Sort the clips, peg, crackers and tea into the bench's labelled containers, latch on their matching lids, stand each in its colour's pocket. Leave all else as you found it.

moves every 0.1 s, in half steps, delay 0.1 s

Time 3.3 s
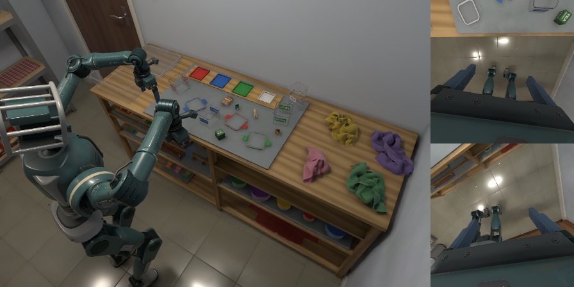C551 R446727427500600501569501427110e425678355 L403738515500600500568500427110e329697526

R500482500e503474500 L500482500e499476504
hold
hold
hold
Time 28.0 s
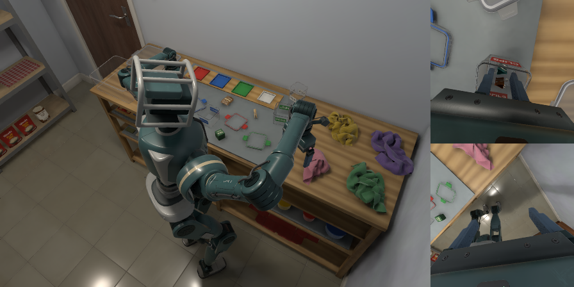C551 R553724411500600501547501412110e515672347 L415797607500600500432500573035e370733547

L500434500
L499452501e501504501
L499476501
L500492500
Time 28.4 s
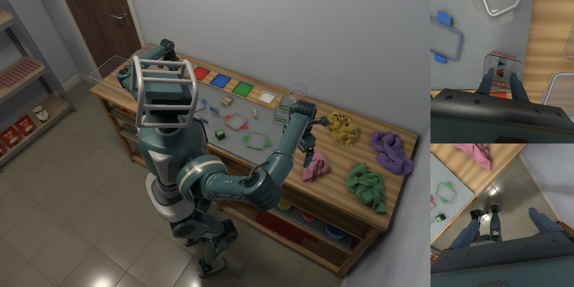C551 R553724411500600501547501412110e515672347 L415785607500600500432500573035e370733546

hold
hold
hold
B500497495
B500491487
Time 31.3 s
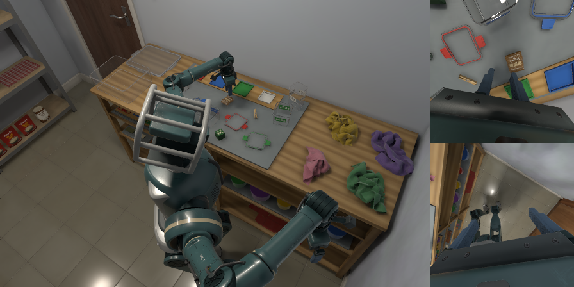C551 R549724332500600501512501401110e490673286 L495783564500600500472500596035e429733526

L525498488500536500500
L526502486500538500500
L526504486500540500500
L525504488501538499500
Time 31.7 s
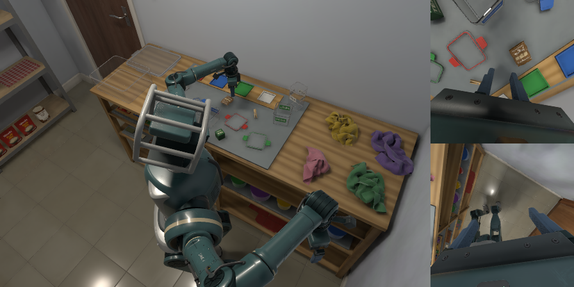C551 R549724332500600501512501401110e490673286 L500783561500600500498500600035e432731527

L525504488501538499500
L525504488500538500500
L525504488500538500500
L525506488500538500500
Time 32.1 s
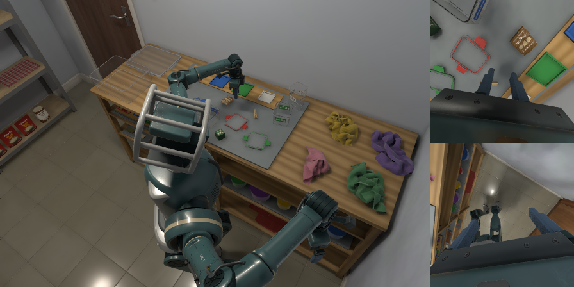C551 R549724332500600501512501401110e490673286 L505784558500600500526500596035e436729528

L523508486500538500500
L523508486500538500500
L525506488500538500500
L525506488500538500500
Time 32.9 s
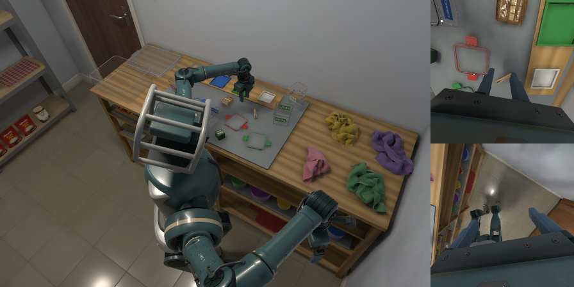C551 R549724332500600501512501401110e490673286 L516787553500600500573500568035e444726529

L523510486500538500500
L523510486499538499500
L526512486499538499500
L525512488500538500500
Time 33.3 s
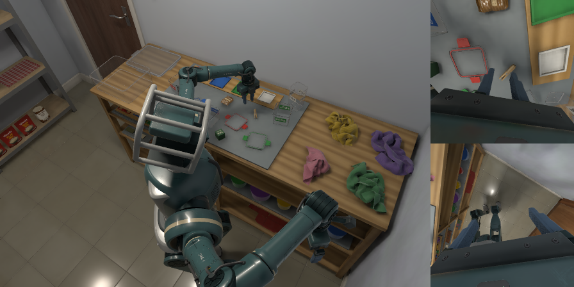C551 R549724332500600501512501401110e490673286 L521789550500600500590500545035e448725529

L525512488500538500500
L525514488500538500500
Re500500500 L523516486501536499500e524490500
L521518489501534499500
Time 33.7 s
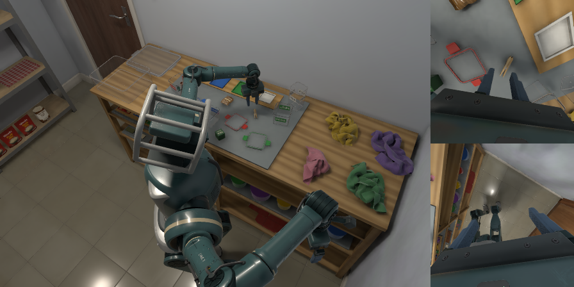C551 R549724332500600501512501401110e490673286 L526792547500600500598500518035e453724529

L518516492500526500500
L511518494500518500500
hold
L501504499500502500500
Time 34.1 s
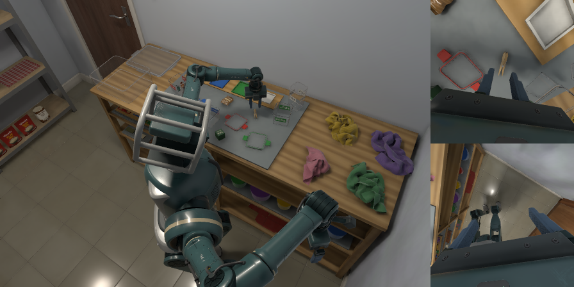C551 R549724332500600501512501401110e490673286 L529796545500600500600500501035e457723529

L500500500
hold
L500502500500500500496
L500520503
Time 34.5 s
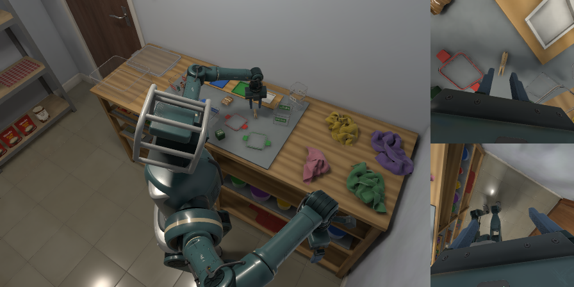C551 R549724332500600501512501401110e490673286 L529796545500600500600500500035e458723529

L502538504500498500496
L502550504
L500550503500498500500
L499542501
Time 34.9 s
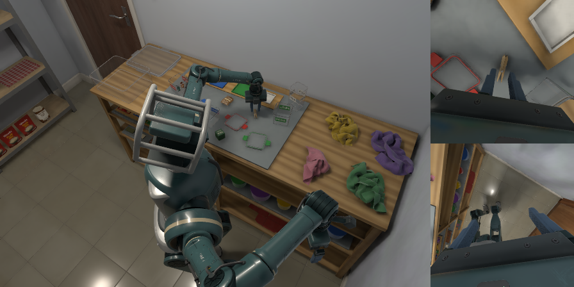C551 R549724332500600501512501401110e490673286 L529804546500600500600500501027e460723529

L500530500
L501516501
L500506500500500500497
hold
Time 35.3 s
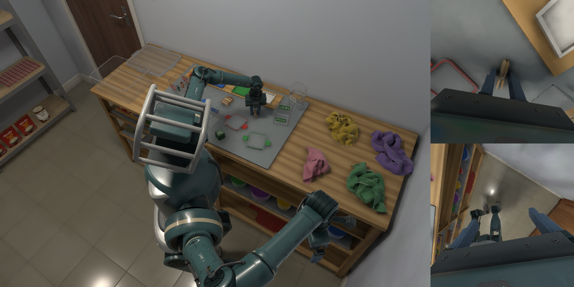C551 R549724332500600501512501401110e490673286 L529810546500600500600500502026e462725528

L500500500500500500496
hold
L500500500500500500496
hold
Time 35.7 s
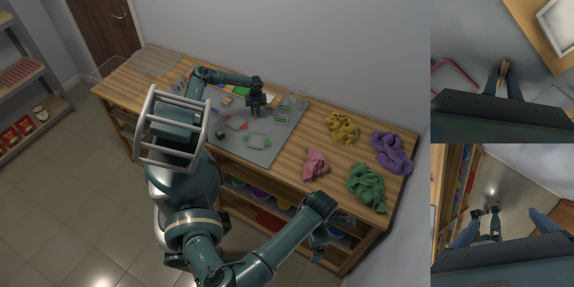C551 R549724332500600501512501401110e490673286 L529810546500600500600500502017e463725528

L500498500500500500496
hold
L500500500500500500497
hold
L500500500500500500497
L500500500500500500497
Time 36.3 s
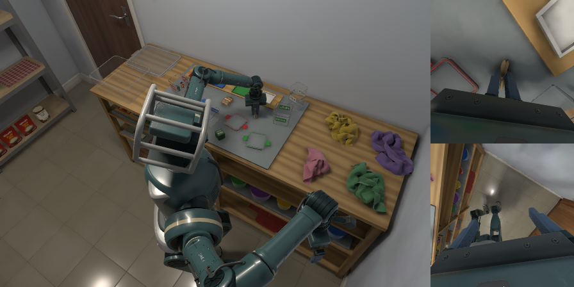C551 R549724332500600501512501401110e490673286 L529810546500600500600500502012e462725528

hold
L500500500500500500497
hold
L500496500
L500476500
L504452498
L515428495500504500500
L531414487500510500500
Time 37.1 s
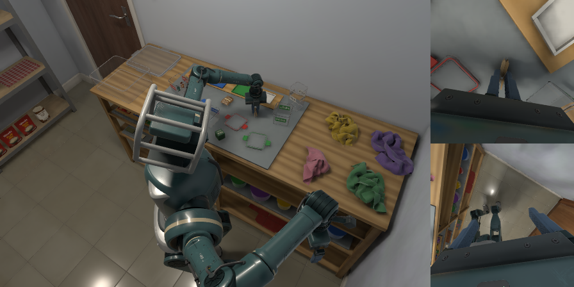C551 R549724332500600501512501401110e490673286 L530805546500600500600500502012e461724529

L552416479500518500500
L568426473500522500500
L584444468500526500500
L592458465500528500500
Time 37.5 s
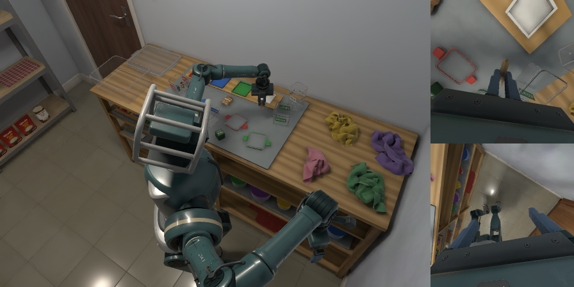C551 R549724332500600501512501401110e490673286 L539788542500600500600500490012e466720528

L593476464500530500500
L588490467500528500500
L567506475500522500500
L542514484500514500500
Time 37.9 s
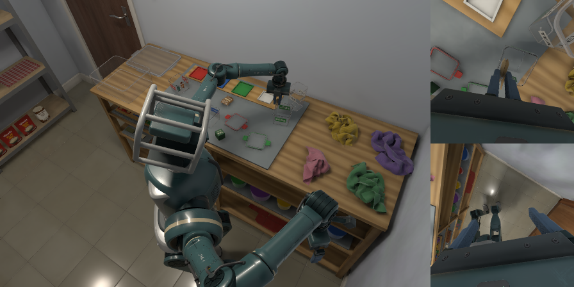C551 R549724332500600501512501401110e490673286 L558782534500600500595500470012e485717521

L520512494
hold
hold
hold
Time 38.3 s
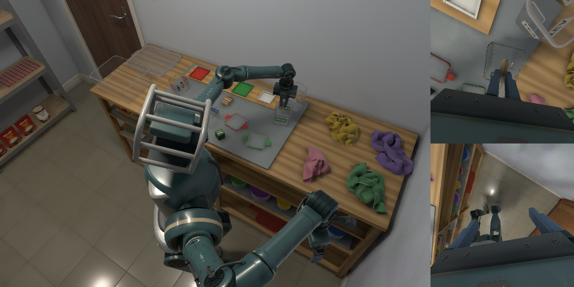C551 R549724332500600501512501401110e490673286 L564784532500600500593500464012e491718518

L503522506
L506548508501498499500
L505570507
L502576504
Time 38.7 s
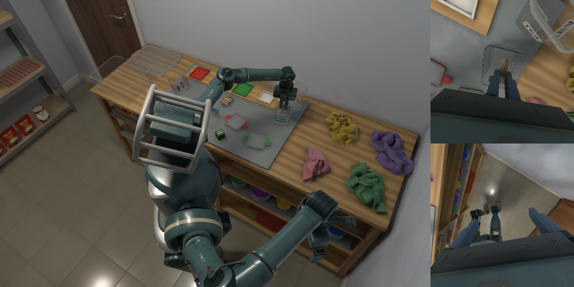C551 R549724332500600501512501401110e490673286 L565790533500600500594500465012e492720517

L501574501
L500566500
L500550500
L500536500500500500514
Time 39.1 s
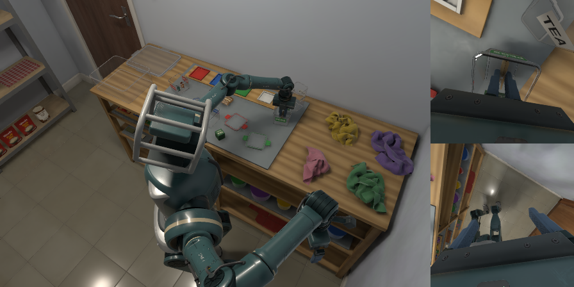C551 R549724332500600501512501401110e490673286 L565805533500600500594500465012e495727516

L500518500
L500506500
hold
hold
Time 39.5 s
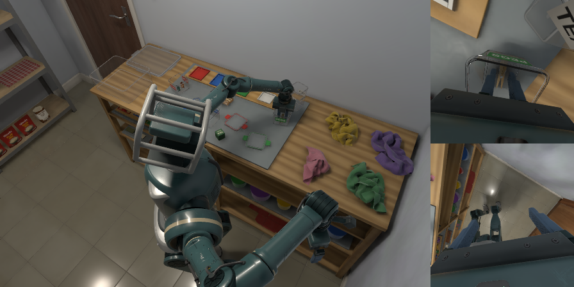C551 R549724332500600501512501401110e490673286 L565809533500600500594500465026e496730515

hold
L500474500
L500446500e492468509
L500420500
L497412500500498500500
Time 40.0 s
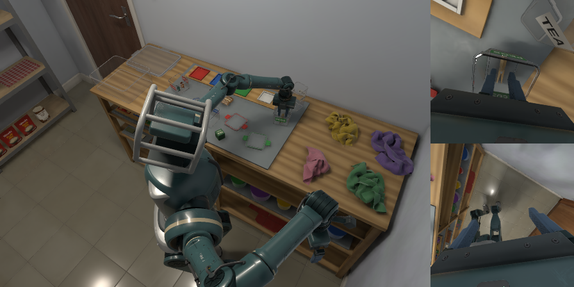C551 R549724332500600501512501401110e490673286 L565801533500600500594500465026e495727516

L486424506500486500500
L475448512500474500540
L467472518499466501540
L465486520499462501540
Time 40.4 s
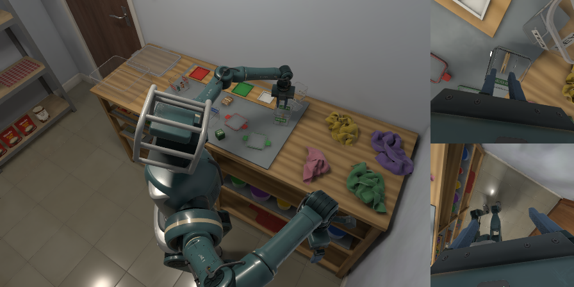C551 R549724332500600501512501401110e490673286 L562787535501600501597499477026e489720519

L464492519500462500540
L464492519500460500540
L463494520500460500540
L463494520500460500534
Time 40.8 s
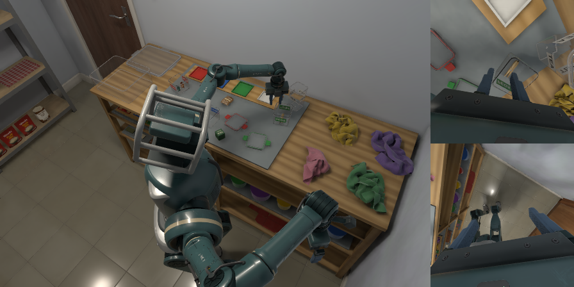C551 R549724332500600501512501401110e490673286 L554785539500600500600500506041e482719523

L463496520500462500500
L463496520500462500500
L464498519500462500500
L464498519500460500500e468494508
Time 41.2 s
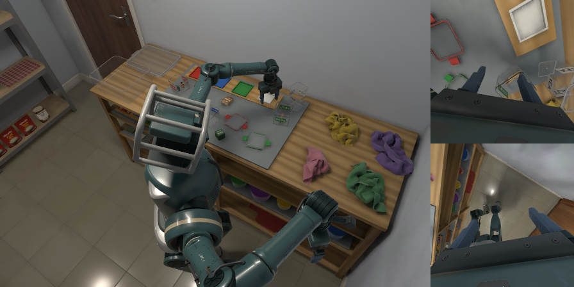C551 R549724332500600501512501401110e490673286 L546784544501600501594499534070e474719526

L463498520499460501500e466498507
L463498520500462500500e464502507
L463500520500462500500
L464498519500460500500
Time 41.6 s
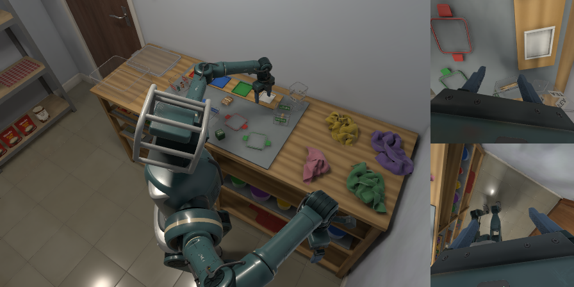C551 R549724332500600501512501401110e490673286 L538784548500600501581499559070e467719527

L464498519500460500500
L463500520500462500500
L463500520499462501500
L463500520499462501500
